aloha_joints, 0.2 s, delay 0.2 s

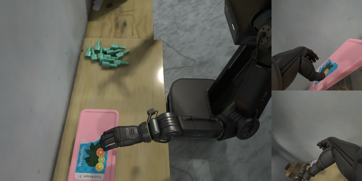R joints 33 46 -29 123 -94 26 -108, 480 -52 356, -11 99 4, 99 11 1, 81, tips 13 -10 103, 18 89 104, 3 90 105, -11 90 102, -24 88 86. L joints 4 34 16 101 25 -35 1, 574 473 146, 60 22 -77, -78 -6 -63, 44, tips 13 -11 104, 18 -67 105, 3 -67 105, -10 -68 102, -23 -69 92. Torso joints 666. Camera 492 632 777, 0 -50 -87, -100 -3 1
[0.063, 0.598, 0.276, 1.760, 0.439, -0.613, 0.012, 0.55, 0.013, -0.011, 0.104, 0.018, -0.067, 0.105, 0.003, -0.067, 0.105, -0.010, -0.068, 0.102, -0.023, -0.069, 0.092, 0.572, 0.811, -0.513, 2.148, -1.647, 0.462, -1.893, 1.00, 0.013, -0.010, 0.103, 0.018, 0.089, 0.104, 0.003, 0.090, 0.105, -0.011, 0.090, 0.102, -0.024, 0.088, 0.086, 0.666]

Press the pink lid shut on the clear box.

[0.480, 0.626, 0.056, 1.355, 0.547, -0.778, -0.006, 0.55, 0.013, -0.011, 0.104, 0.018, -0.067, 0.105, 0.003, -0.067, 0.105, -0.010, -0.068, 0.102, -0.023, -0.069, 0.092, 0.571, 0.812, -0.512, 2.151, -1.647, 0.462, -1.892, 1.00, 0.013, -0.010, 0.103, 0.018, 0.089, 0.104, 0.003, 0.090, 0.105, -0.011, 0.090, 0.102, -0.024, 0.088, 0.086, 0.666]
